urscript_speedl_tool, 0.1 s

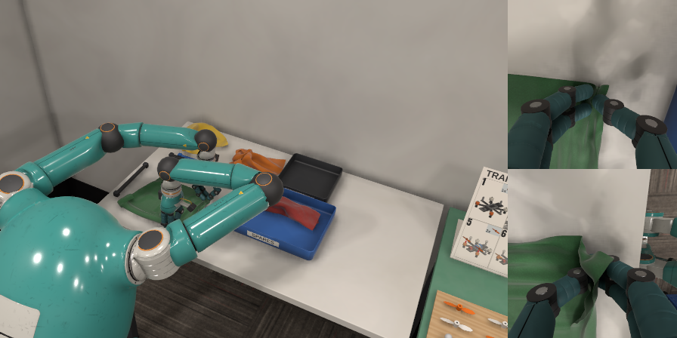R -199 1136 1080, 0 100 0, -42 0 -91, 0, tips 0 -3 146, 12 1 146, -12 4 147. L -107 1146 1236, 1 100 0, 91 -1 -42, 0, tips 0 9 145, 12 -7 146, -12 -8 146. Base. Camera 1163, 3 64 77, 100 -5 0

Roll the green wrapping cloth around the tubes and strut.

speedl(in_tool([0.000, 0.000, 0.000, 0.00, 0.00, 0.00]), a=5) # right
rq_move(254) # right
set_thumb([0.000, 0.000, 0.000]) # right
set_index([0.000, 0.000, 0.000]) # right
set_middle([0.000, 0.000, 0.000]) # right
speedl(in_tool([0.000, 0.000, 0.000, 0.00, 0.00, 0.00]), a=5) # left
rq_move(255) # left
set_thumb([0.000, 0.000, 0.000]) # left
set_index([0.000, 0.000, 0.000]) # left
set_middle([0.000, 0.012, -0.002]) # left
set_base([0.000, 0.000, 0.00])
